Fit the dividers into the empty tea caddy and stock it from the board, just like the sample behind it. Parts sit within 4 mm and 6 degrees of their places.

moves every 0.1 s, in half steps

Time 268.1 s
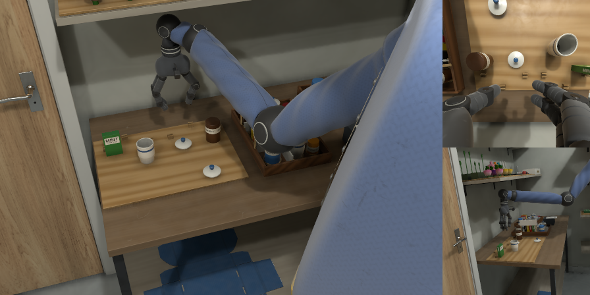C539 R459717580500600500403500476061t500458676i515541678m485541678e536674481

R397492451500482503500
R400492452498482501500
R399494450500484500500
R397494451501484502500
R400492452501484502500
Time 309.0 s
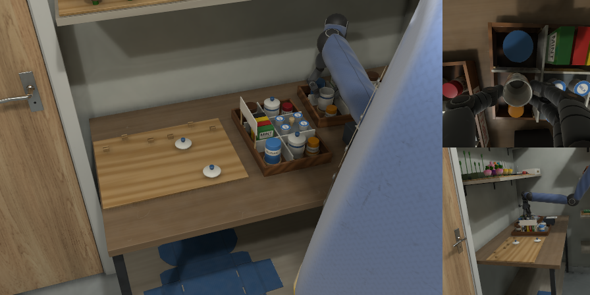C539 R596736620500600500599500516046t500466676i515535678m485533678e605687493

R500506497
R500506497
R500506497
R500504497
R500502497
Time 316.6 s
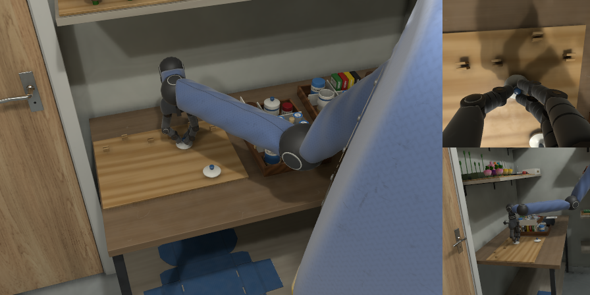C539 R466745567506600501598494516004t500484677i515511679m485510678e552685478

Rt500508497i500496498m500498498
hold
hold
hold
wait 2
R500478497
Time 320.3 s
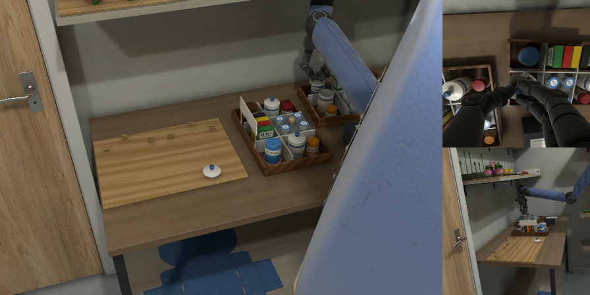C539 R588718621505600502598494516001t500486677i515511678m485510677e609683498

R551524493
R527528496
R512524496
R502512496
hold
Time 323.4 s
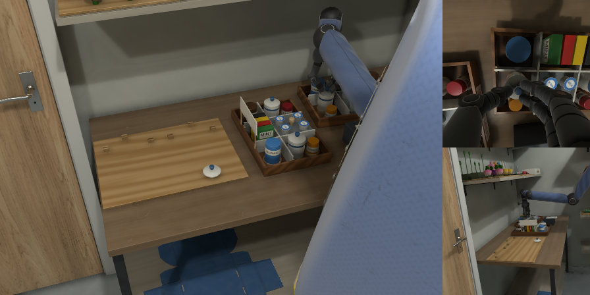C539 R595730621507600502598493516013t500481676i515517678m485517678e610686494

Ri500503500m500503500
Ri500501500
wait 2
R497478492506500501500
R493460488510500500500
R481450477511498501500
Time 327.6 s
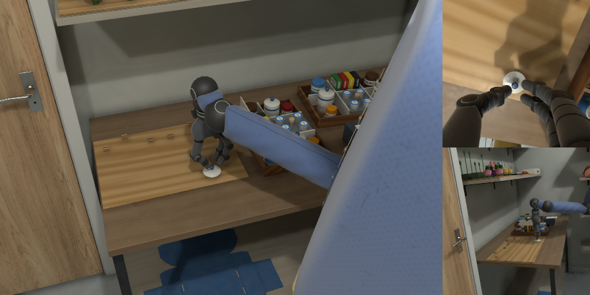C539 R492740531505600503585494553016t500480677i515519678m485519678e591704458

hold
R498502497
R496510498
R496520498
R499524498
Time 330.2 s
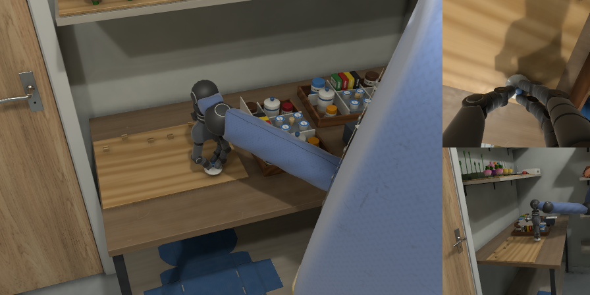C539 R492741531503600506585494553002t500487677i515513678m485510678e592705457

R502412493517498518500
R502400493518498516500t500504498i500496499
R502398496516500513500t500505498m500498499
R504408499512500511500i500495499
R511422504508500507500i500495498
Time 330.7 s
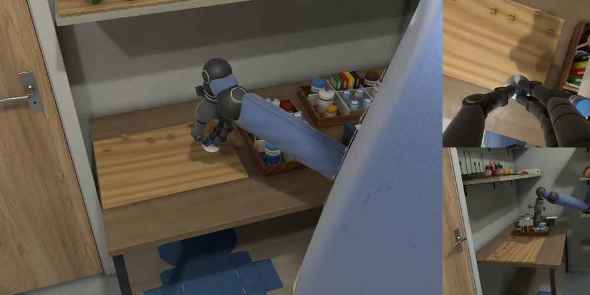C539 R492717531489597520585498553001t500487677i515513678m485510678e601704461

R527436514505500503500
R546444525507500502500
R567452539506500501500
R582458545504500499500
R591466553506500498500
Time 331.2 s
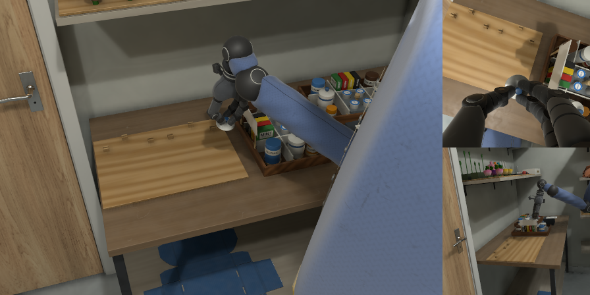C539 R505704539487596525585498553001t500487677i515512678m485510678e608702465

R592476555506500495500
R593488556505502493500
R592496557503502495500
R594504558502502493500
R593508556501502492500
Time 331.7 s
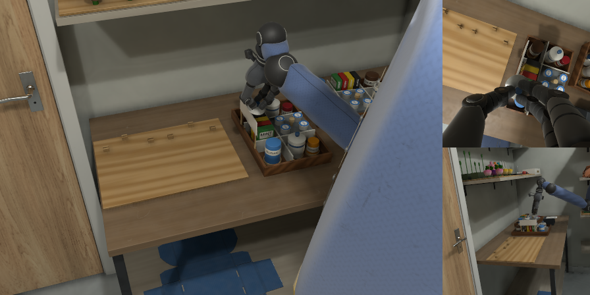C539 R527701553490596527585494552001t500487677i515512678m485510678e618702463

R593512556499502493500
R594512558499502493500
R594512558498502491500
R593510556498500491500
R593512556499500493500
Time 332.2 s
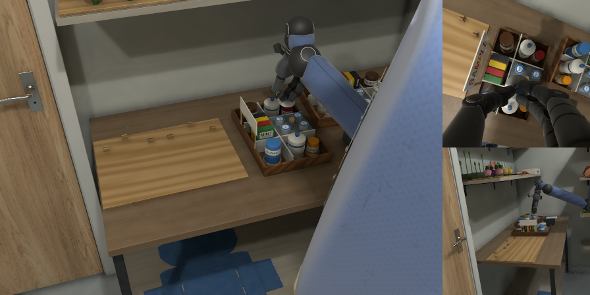C539 R552705569496597526585490552001t500487677i515512678m485510678e622702462

R593512559499502493500
R593512559
R593510556501500494500
R593510556501500494500
R593510556502502493500
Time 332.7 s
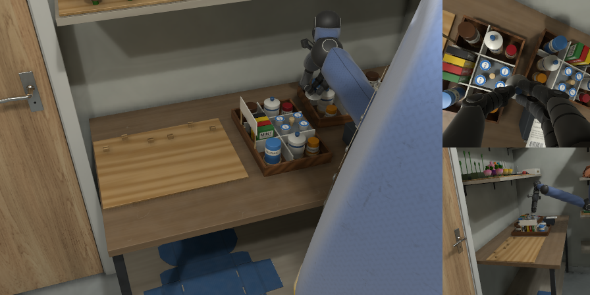C539 R579709586500597524585487552001t500487677i515512678m485510678e622701464

R593512556
R593512556502500496500
R594510558499500496500
R594510558495502494500
R594510561489502496500
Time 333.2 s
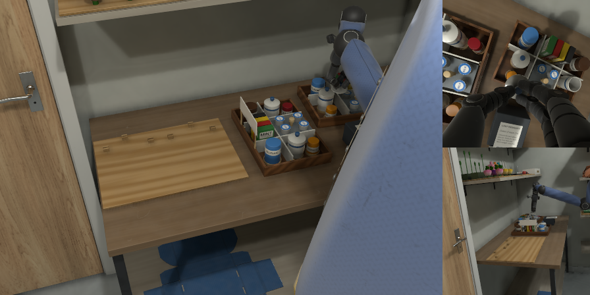C539 R604713602504597522585485551001t500487677i515512678m485510678e621699471

R594510561485500497500
R594508561480500498500
R593508559479500499500
R593506559484500500500
R593506556492502499500
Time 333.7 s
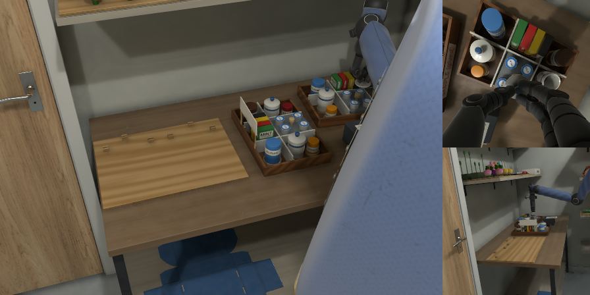C539 R628717618504600505584494553001t500487677i515512678m485510678e623687490

R589506551
R581508548
R565514537502500499500
R548522528
R528524516
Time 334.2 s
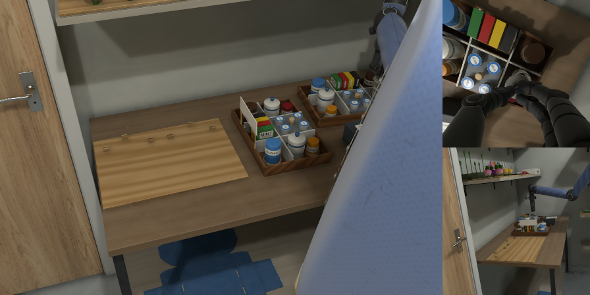C539 R648722630504600503585495553001t500487677i515512678m485510678e626678502

R511522504
R502512499
hold
hold
hold
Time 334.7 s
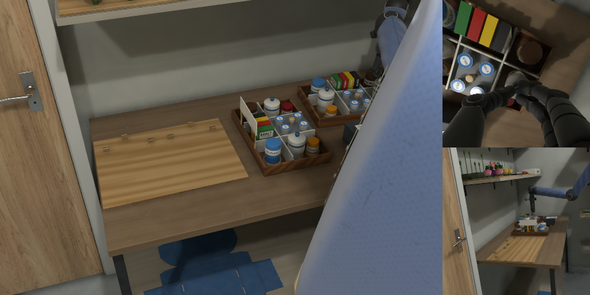C539 R649726631505600503585494553001t500487677i515512678m485510678e625678502

hold
R500498497
R500502497
R500504497
R500506497
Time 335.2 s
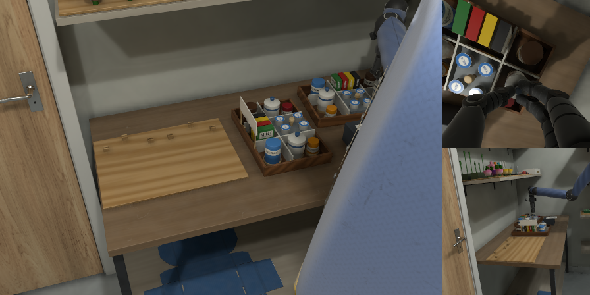C539 R649727631505600504585494553001t500487677i515512678m485510678e625678502

R500506497
R500508497
R500506497
R502504496
hold
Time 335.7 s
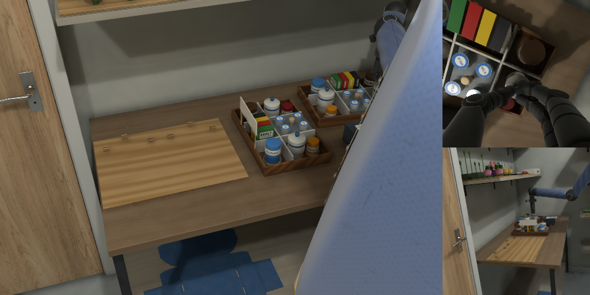C539 R649729631505600504585494553001t500487677i515512678m485510678e625679501

Rt500504499i500497499m500499500
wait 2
R500498497t500503498i500498499m500500499
Rt500499499i500501500m500503500
Rt500494500i500505500m500507500
Rt500493500i500506500m500508501
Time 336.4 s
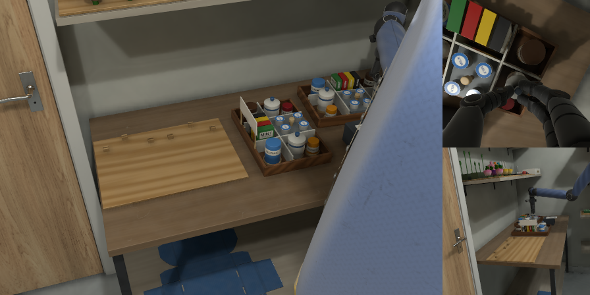C539 R649730631505600504585494553008t500484676i515514678m485514678e624679501

Ri500506500m500507500
Ri500505500m500504500
Ri500502500m500501500
hold
Ri500499500
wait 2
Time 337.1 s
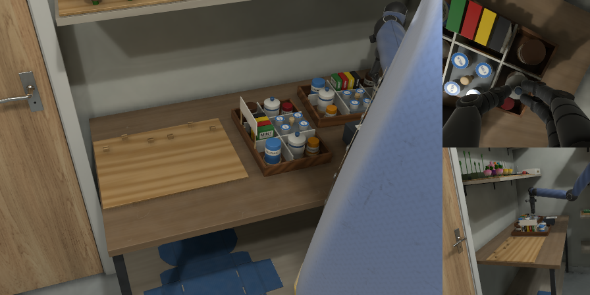C539 R649730631505600504585494553016t500480676i515519678m485519678e624679501

R500480497502500499500
R500464497504500499500
R499446493512500498500
R498438488516500498500
R497438477518500496500
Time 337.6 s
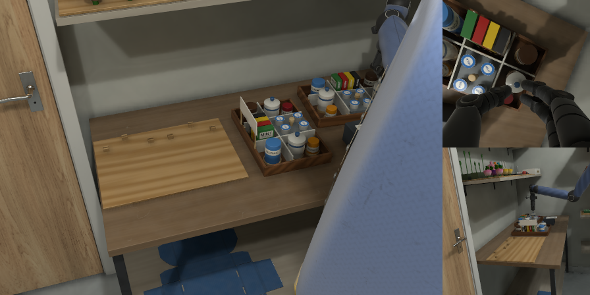C539 R649719630507599512585488552016t500480676i515518678m485519678e626681498

R494448467518498496500t500495500i500505500m500505500
R491464453514498499500t500487500i500513500m500513500
R491474443511500501500t500484500i500516500m500516500
R489486435498500504500
R486494432485500507500
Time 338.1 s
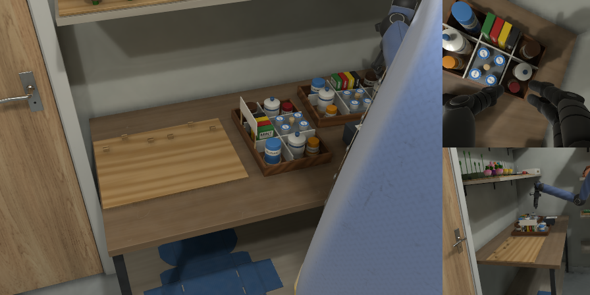C539 R646711617506598520584485552048t500464677i515534678m485534678e626691484

R489502437481500508500
R492508448482500507500
R493512462485500504500
R496510475488500502500
R499506486
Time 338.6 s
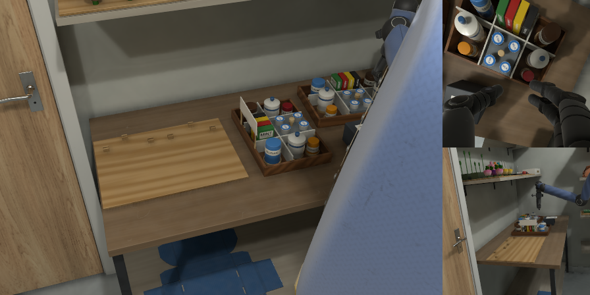C539 R644714607502600508585494553050t500463676i515535678m485535678e629692481

R499500493497500502500
hold
hold
hold
hold
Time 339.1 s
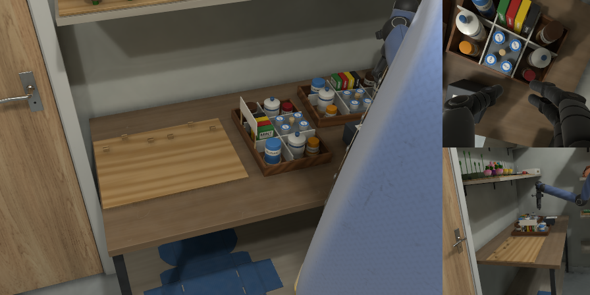C539 R644715606501600507585495553050t500463676i515535678m485535678e629692481

hold
hold
hold
hold
hold
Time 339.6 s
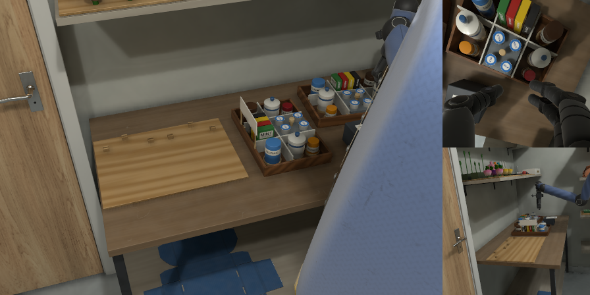C539 R644715606501600507585495553050t500463676i515535678m485535678e629692481

done
